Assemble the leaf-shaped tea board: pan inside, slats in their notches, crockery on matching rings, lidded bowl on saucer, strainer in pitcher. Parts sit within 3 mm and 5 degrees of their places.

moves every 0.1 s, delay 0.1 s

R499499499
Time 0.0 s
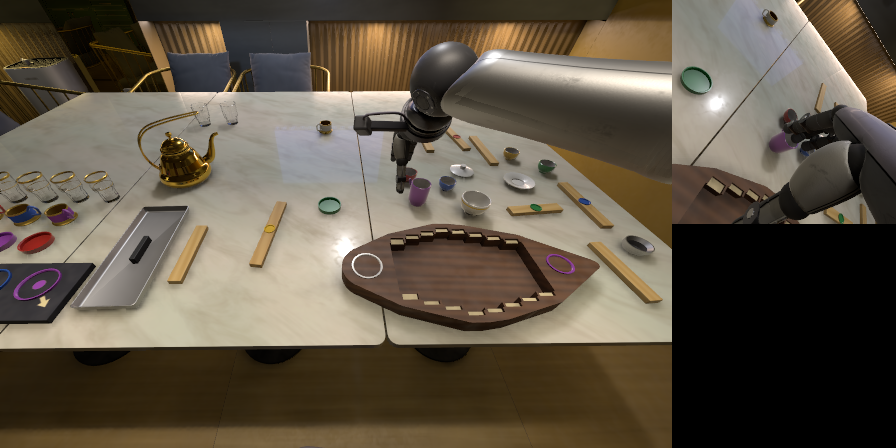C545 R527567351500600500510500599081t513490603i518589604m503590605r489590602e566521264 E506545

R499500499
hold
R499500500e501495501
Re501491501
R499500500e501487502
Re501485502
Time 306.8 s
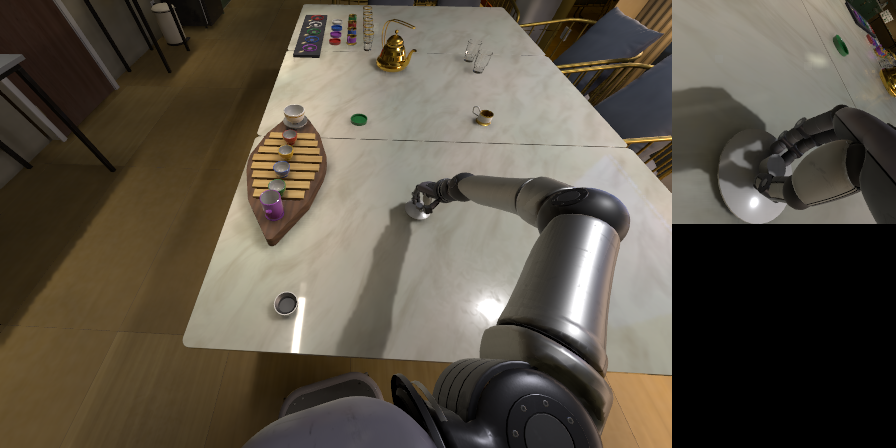C555 R564661380500600500465500594019t514526605i518558606m503557606r491534556e580572300 E485555

Ri500494499
Ri499494499
Ri499493499m501497499
Rt500503499i499492498m501496498
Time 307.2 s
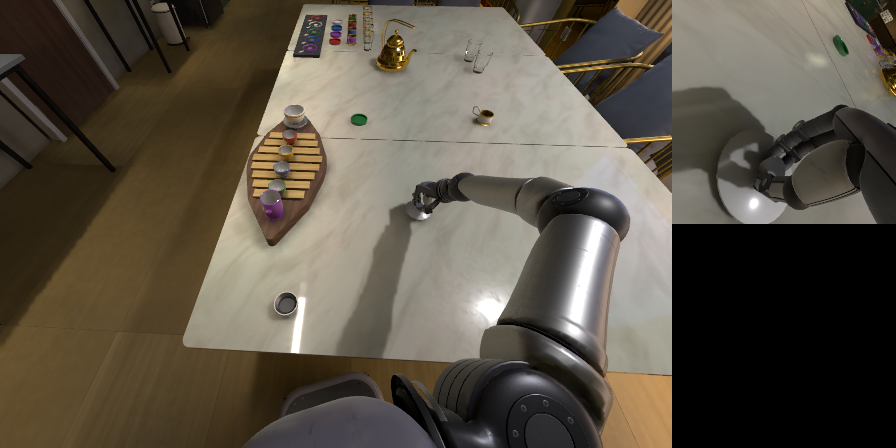C555 R564661380500600500465500594015t514525605i518552606m503552606r491534556e580572300 E485555

Rt500505498i499492497m501496498
Rt500508498
Rt500511497i500495498
hold
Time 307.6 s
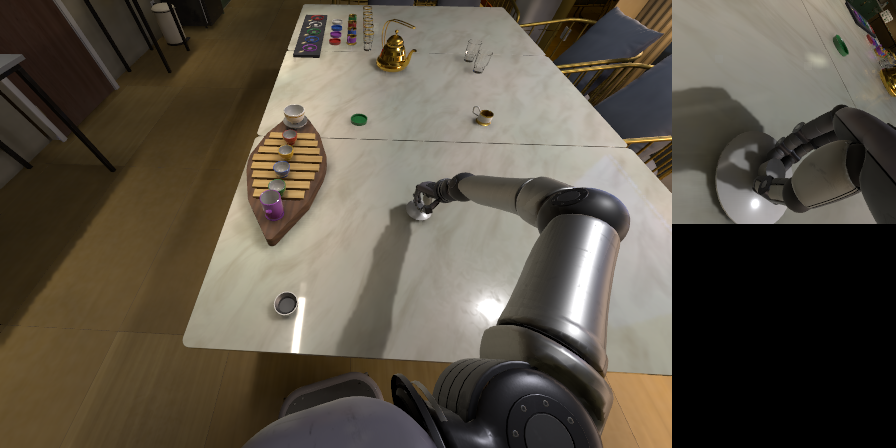C555 R564661380500600500465500594014t513523605i517549605m504550604r491534556e580572300 E485555

hold
hold
hold
R499498500
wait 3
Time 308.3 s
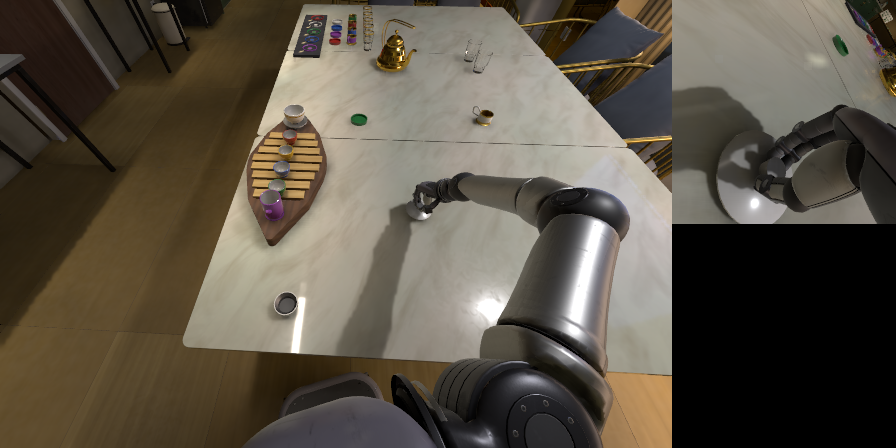C555 R564661380500600500465500594013t513524605i518550605m504551605r491534556e579572300 E485555

R499492499
R499483499
R499469499
R500456499
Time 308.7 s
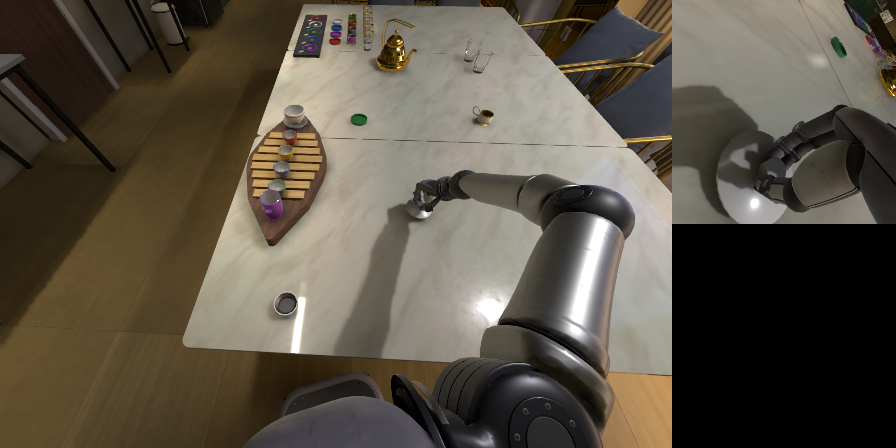C555 R564659380500600500465500594013t513524605i518550605m504551605r491534556e580571300 E485555

R500443499500499500500
R502434498
R508432493500496500500
R515437489499493500500e522481471
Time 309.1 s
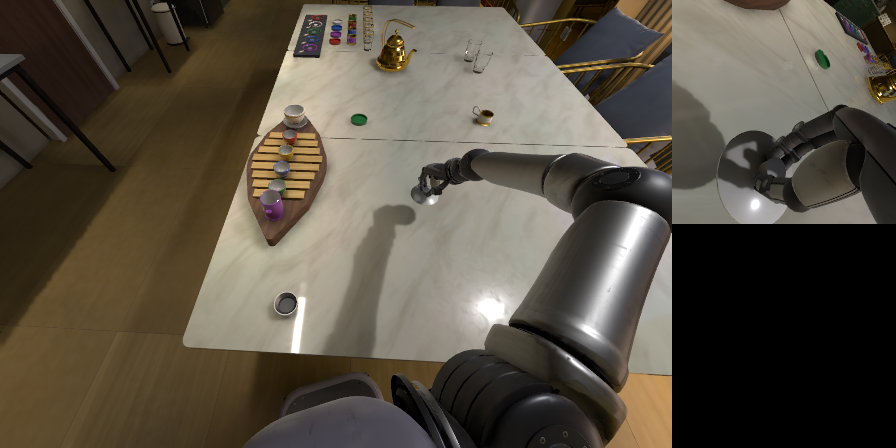C555 R564641380500600500464500593013t513524605i518550605m504551605r491534556e582560297 E485555

R518450486499491500500e524494471
R518465487500491501500e520501476
R512479490e513503485
R505490494500496500500
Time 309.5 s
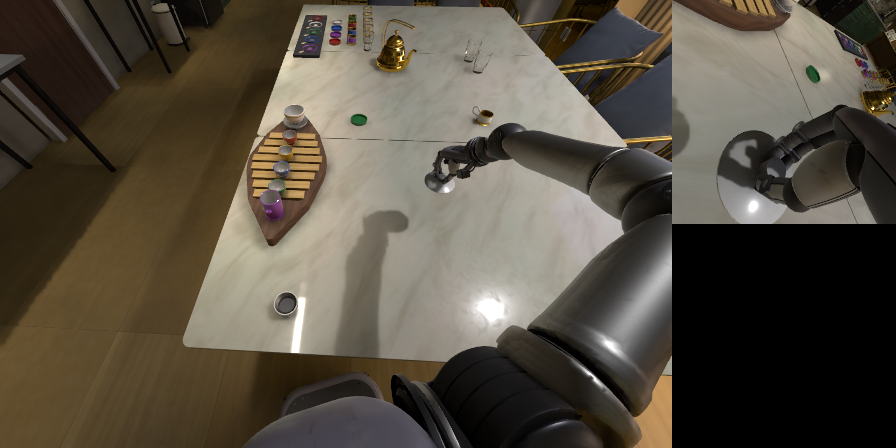C555 R570626377499600500456500590013t513524605i518550605m504551605r491534556e588555289 E485555

R501495497
hold
hold
hold
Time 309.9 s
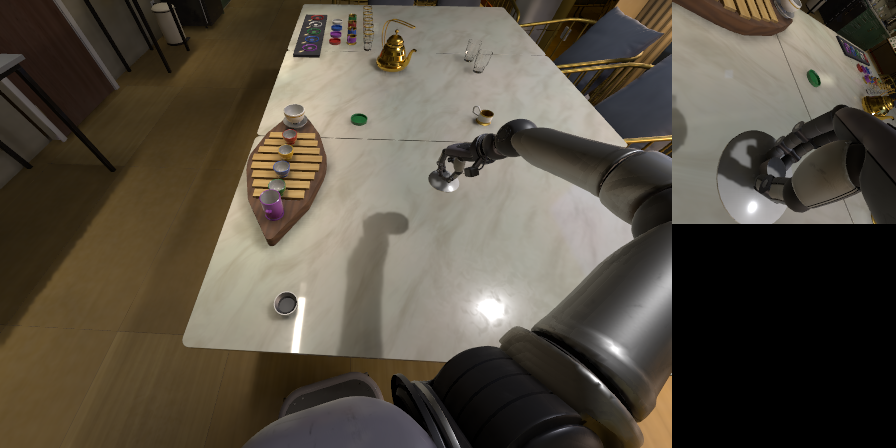C555 R571624376500600500454500589013t513524605i518550605m504551605r491534556e590555286 E485555

hold
B501504499
B502510498
B504518497
B506525497
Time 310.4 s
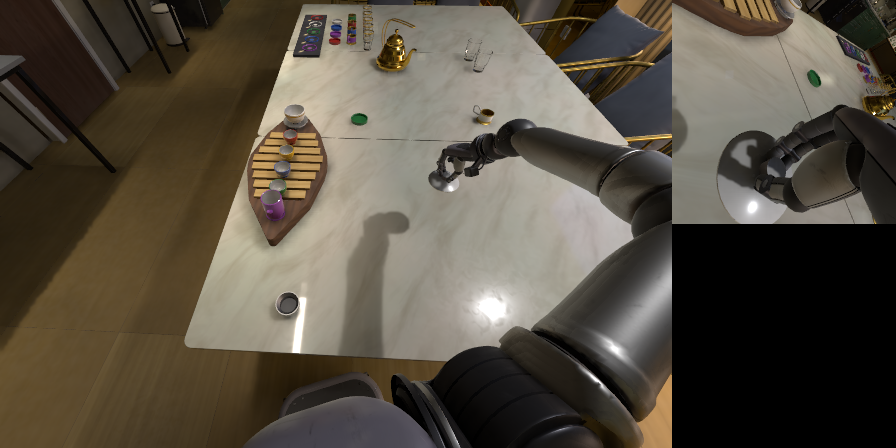C555 R570624376499600500454500589013t513524605i518550605m504551605r491534556e589555287 E485555

B508532496
B510538494
B511544493
B512549492
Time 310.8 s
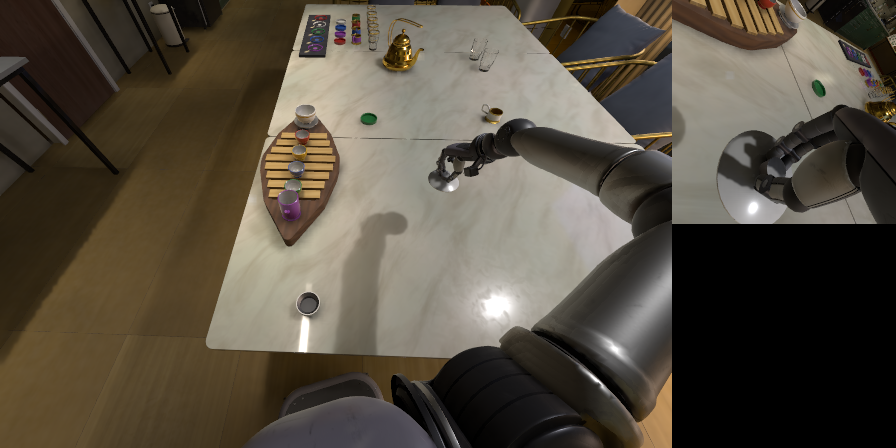C555 R570624376500600500454500589013t513524605i518550605m504551605r491534556e591555287 E485555

B513554492
B515559491
B516563490
B516565490
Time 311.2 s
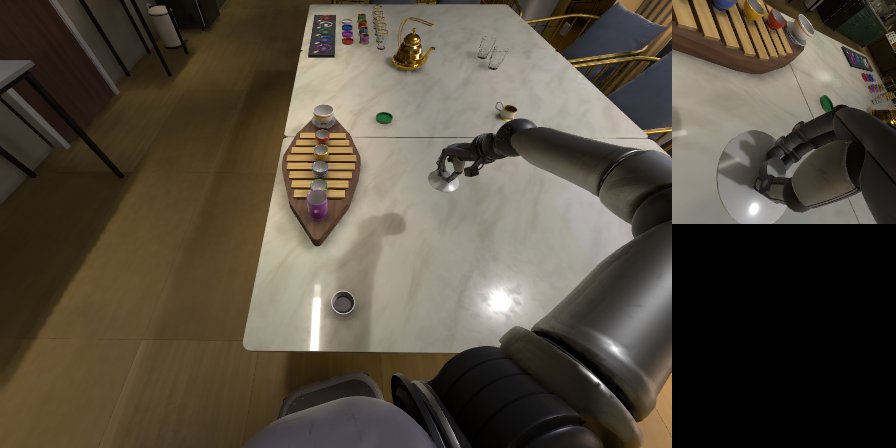C555 R571624376499600500454500589013t513524605i518550605m504551605r491534556e592555287 E485555

B516567490
B517569490
B518569489
B518569489
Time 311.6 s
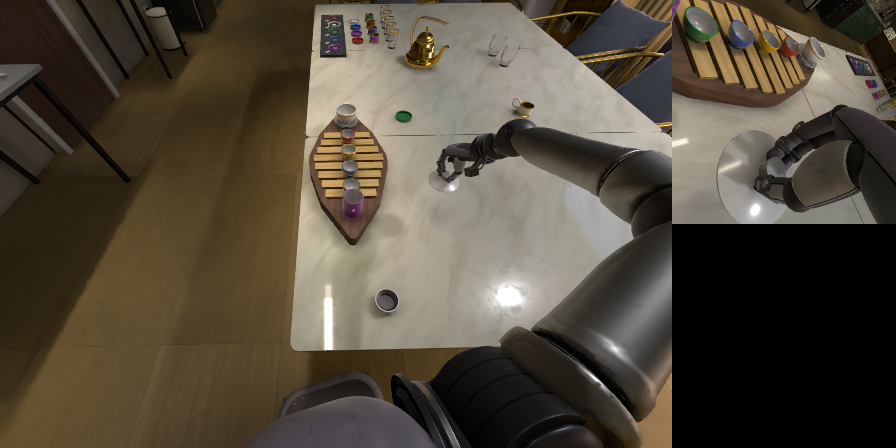C555 R571624376500600500454500589013t513524605i518550605m504551605r491534556e593555287 E485555

R499500500 B517569489
B516567490
B516564490
B515561491
